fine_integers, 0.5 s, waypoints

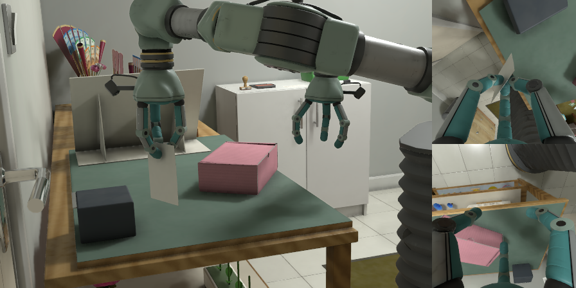R 443 -17 142, 5 10 -99, -22 97 9, 87, tips 0 -52 147, 45 25 146, -45 26 147. L 570 436 204, 0 3 -100, 77 -64 -2, 0, tips 0 9 147, 7 -4 146, -5 -1 143. Base. Camera -50 1197 439, 53 -81 -23, -84 -54 -4
44328,-1671,14185,-3399,30582,1472,8742,0,-5174,14653,4469,2541,14626,-4504,2596,14668,57039,43646,20438,-28174,-13208,-267,0,0,922,14682,698,-440,14583,-490,-72,14303,0,0,0

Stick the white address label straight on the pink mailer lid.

44369,-1767,14165,-3393,30515,1544,8758,0,-5257,14652,4467,2496,14686,-4531,2623,14669,57086,43525,20474,-28184,-13153,-220,0,0,218,14258,-184,136,14012,-152,-88,14257,1360,-1861,306
